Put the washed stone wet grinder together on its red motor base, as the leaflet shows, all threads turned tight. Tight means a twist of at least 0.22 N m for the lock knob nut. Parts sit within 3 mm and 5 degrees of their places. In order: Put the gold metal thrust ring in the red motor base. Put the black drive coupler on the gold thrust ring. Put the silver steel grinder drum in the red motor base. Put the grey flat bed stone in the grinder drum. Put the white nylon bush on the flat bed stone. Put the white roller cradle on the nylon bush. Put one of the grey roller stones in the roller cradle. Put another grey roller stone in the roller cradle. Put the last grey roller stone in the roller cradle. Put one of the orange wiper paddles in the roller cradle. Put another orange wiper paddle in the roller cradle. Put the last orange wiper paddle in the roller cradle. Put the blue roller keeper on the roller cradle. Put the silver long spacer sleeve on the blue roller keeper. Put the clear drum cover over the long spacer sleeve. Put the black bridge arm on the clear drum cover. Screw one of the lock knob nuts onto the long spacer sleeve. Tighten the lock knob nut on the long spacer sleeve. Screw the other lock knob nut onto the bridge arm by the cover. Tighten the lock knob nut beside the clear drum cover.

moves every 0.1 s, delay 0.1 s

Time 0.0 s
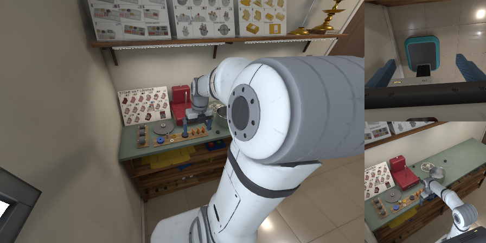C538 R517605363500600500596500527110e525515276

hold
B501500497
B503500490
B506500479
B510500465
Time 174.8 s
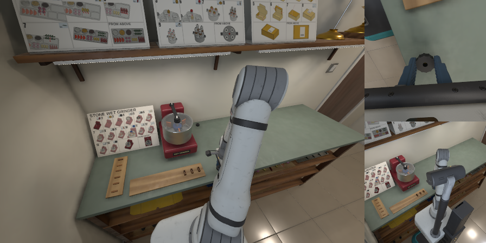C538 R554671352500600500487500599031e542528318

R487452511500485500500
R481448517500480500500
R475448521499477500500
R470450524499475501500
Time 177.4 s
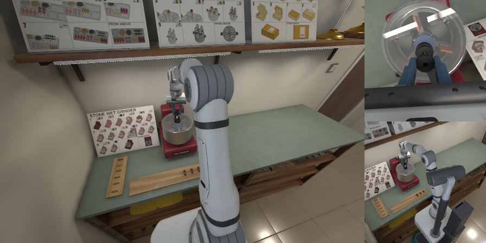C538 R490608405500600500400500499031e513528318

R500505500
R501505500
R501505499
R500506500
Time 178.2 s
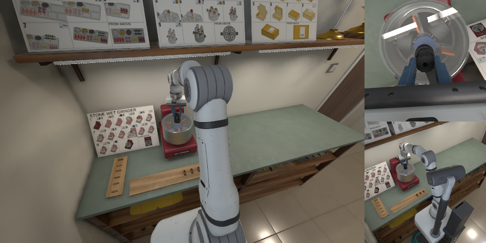C538 R490612405500600500400500499031e512528319

hold
hold
R499501501501523500500
R499500501501546500500
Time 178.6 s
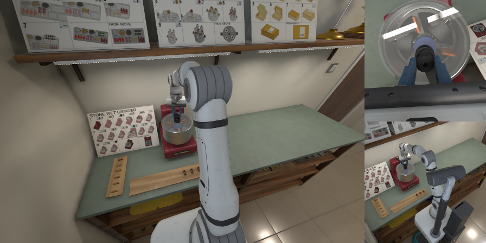C538 R490613405500600499400500499031e512528320

R499500501500555500500
R499500501500555500500
R499500501500555500500
R499500501500556500500
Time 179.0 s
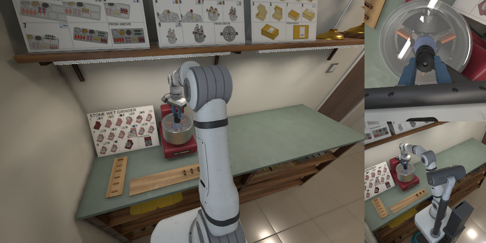C538 R490613405500600500425500567031e512528320

R499500501500556500500
R499500501500556500500
R499500501500556500500
R499500501500555500500
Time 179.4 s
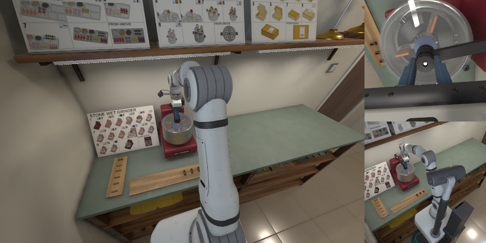C538 R490613405500600500499500600031e512528320

R499500501500555500500
R500500502500556500500
R500500502500556500500
R500500502500556500500
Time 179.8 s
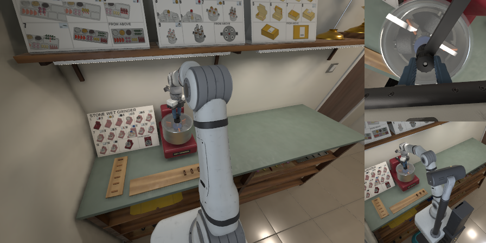C538 R490613405500600500573500569031e512528320

R500500502500556500500
R500500501500556500500
R500500501500555500500
R500500501500555500500
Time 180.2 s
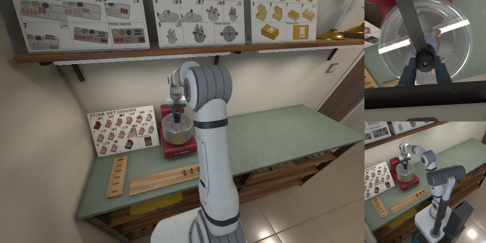C538 R490613405500600500600500493031e512528320

R500500501500556500500
R500500501500556500500
R500500501500556500500
R500500501500556500500
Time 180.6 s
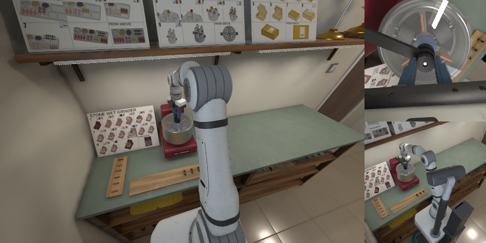C538 R490613405500600500562500422031e512528320

R500500501500556500500
R500500501500555500500
R500500501500555500500
R500500501500556500500
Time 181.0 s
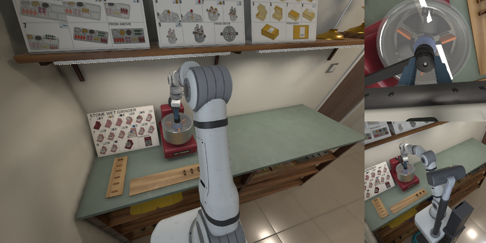C538 R490613405500600500485500401031e512528320

R500500501500556500500
R500500501500552500500
R500500501500533500500
hold
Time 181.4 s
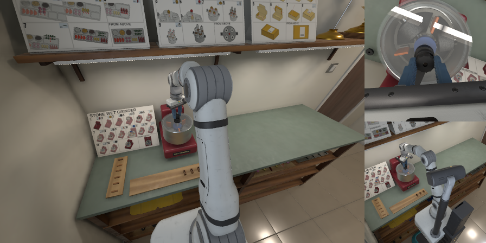C538 R490613405500600500418500443031e512528320

hold
R500500501500501500500
hold
hold
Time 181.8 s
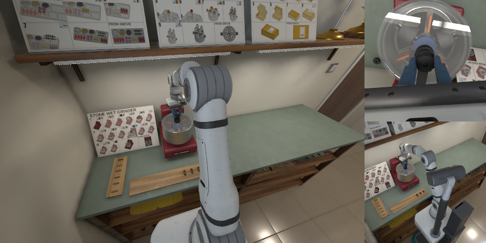C538 R490613405500600500412500452031e512528320

R500500501500498500510
R500500501500493500500
R500500501500473500500
R500500500500452500500
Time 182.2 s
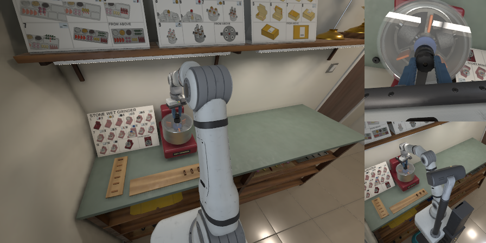C538 R490613405500600500414500448033e512528320

R500499500500443500500
R500499500500442500500
R500500500500441500500
R501500500500441500500
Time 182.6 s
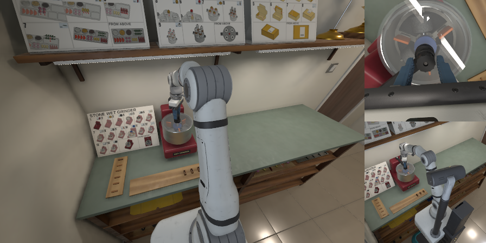C538 R490613405500600500476500403041e512528320

R501499500500441500500
R500500500500441500500
R499500500500442500500
R500500500500442500500
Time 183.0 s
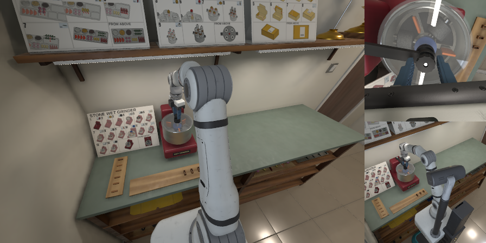C538 R490613405500600500560500420041e512528320

R500500500500441500500
R500500500500441500500
R499500500500441500500
R500500500500441500500
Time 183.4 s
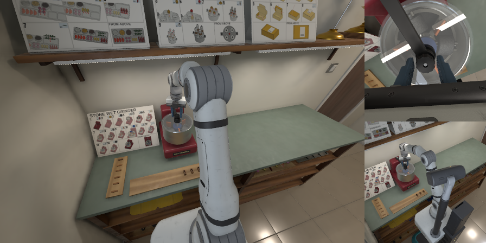C538 R490613406500600500600500496041e512528320

R500499500500441499500
R500499500500442499500
R499500500500442500500
R500500500500441500500
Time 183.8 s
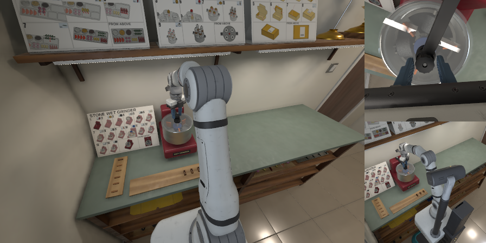C538 R490613406500600500567500575041e512528320

R500500499500441500500
R500500499500441500500
R500500499500441500500
R500500500500446500479
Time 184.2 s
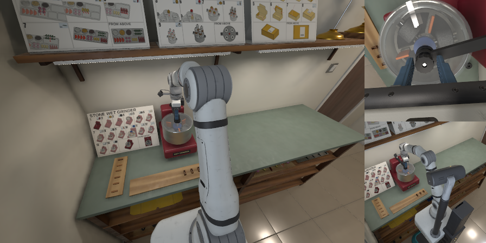C538 R490613405500600500484500599041e512528320

R500499500500467500500
R500499500500494500500
R500499502501524500500
R500499502501547500500
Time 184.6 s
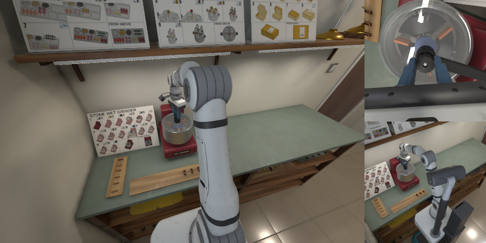C538 R490613405500600499440500580031e512528320

R500499502501558500500
R500499502501560500500
R500499502501560500500
R500499502501561500500
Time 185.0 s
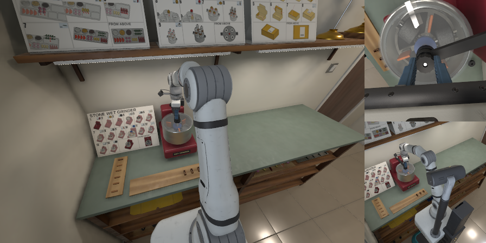C538 R490613405500600500512500599031e512528320

R500499502501561500500
R500499501501560500500
R500499501501560500500
R500499501500560500500
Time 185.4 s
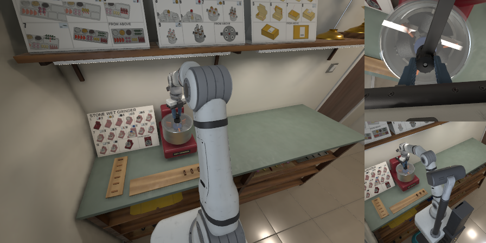C538 R490614405500600500585500553031e512528320

R500499501500560500500
R500499501500559500500
R500499501500559500500
R500499501500560500500
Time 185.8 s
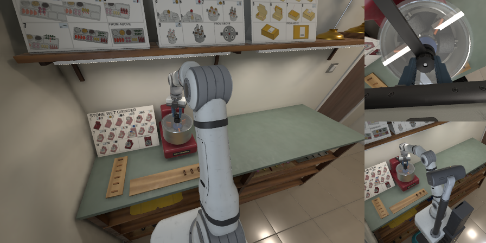C538 R490614405500600500595500467031e512528320

R500499501500560500500
R500499501500559500500
R500499501500559500500
R500499501500560500500
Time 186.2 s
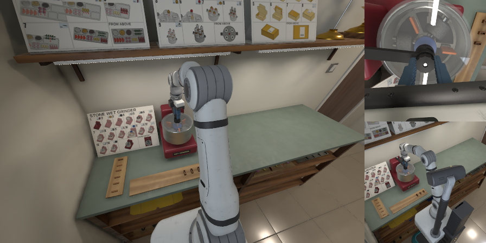C538 R490614405500600500534500406031e512528320

R499500501500560500500
R499500501500559500500
R499500501500559500500
R499500501500556500500
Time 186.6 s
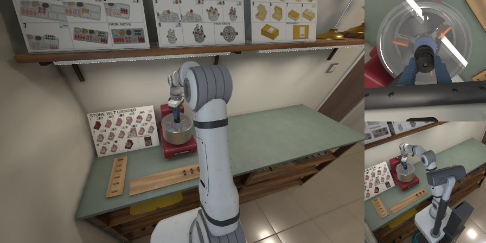C538 R490614405500600500449500414031e512528320

R499499501500535500500
R499499501500513500500
hold
hold
